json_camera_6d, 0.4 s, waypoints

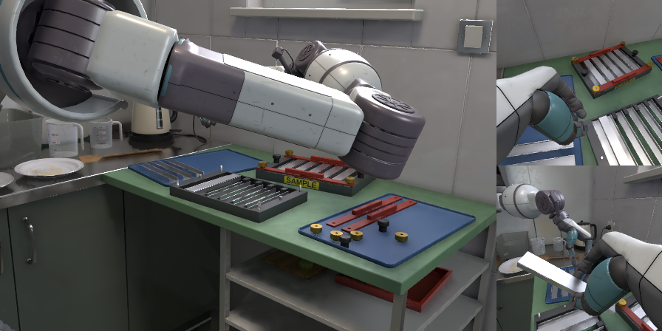R -20 -152 1388, -65 71 28, -22 -53 82, 24, tips 21 36 153, 30 80 155, 6 81 154. L -121 -136 1560, 18 96 -21, -65 -4 -76, 7, tips 22 -45 153, 30 -72 155, 6 -72 155. Base. Camera 477, 2 -96 -27
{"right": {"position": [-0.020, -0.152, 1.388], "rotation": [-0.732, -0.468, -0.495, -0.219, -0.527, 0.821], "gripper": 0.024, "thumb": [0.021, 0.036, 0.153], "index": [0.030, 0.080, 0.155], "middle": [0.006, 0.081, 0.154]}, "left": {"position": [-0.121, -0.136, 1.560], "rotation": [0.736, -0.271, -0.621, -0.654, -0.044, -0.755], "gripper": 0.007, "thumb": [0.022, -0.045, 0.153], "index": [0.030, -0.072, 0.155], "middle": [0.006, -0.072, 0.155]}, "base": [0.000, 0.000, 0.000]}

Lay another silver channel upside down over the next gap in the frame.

{"right": {"position": [-0.036, -0.073, 1.428], "rotation": [-0.733, -0.066, -0.677, -0.559, -0.510, 0.654], "gripper": 0.010, "thumb": [0.022, 0.045, 0.151], "index": [0.030, 0.075, 0.153], "middle": [0.006, 0.078, 0.153]}, "left": {"position": [-0.155, -0.089, 1.614], "rotation": [0.694, 0.020, -0.720, -0.720, 0.045, -0.693], "gripper": 0.007, "thumb": [0.021, -0.045, 0.153], "index": [0.030, -0.072, 0.155], "middle": [0.006, -0.072, 0.155]}, "base": [0.000, 0.000, 0.000]}
